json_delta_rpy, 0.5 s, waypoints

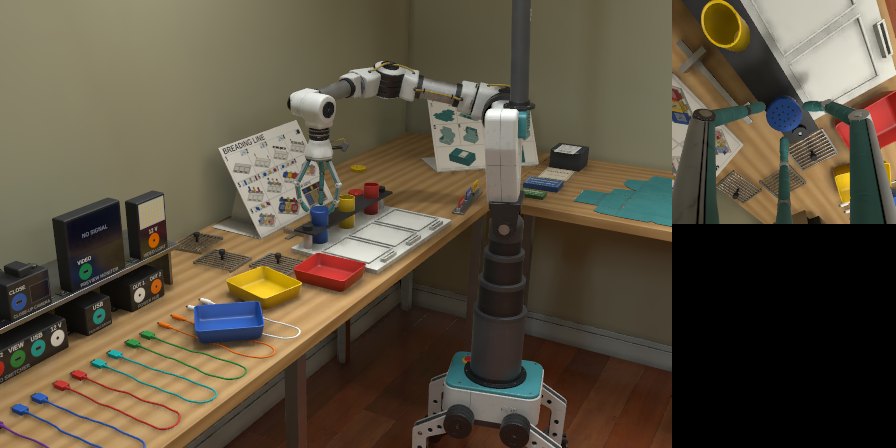R 526 201 979, 0 0 -100, -19 98 0, 66, tips 0 -39 200, 34 20 200, -34 20 200. Base. Camera -186 2384 1794, 27 -89 -35, -96 -29 0

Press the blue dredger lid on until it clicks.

{"arm": {"position": {"x": -0.3, "y": -0.5, "z": 15.7}, "rotation": {"roll": -0.1, "pitch": 0.0, "yaw": 0.0}, "thumb": {"thumb_x": 0.0, "thumb_y": 0.1, "thumb_z": 0.0}, "index": {"index_x": -0.4, "index_y": 0.0, "index_z": -0.4}, "middle": {"middle_x": 0.5, "middle_y": -0.3, "middle_z": -0.4}}, "base": {"forward": 0.0, "left": -0.1, "turn_left": 0.0}}
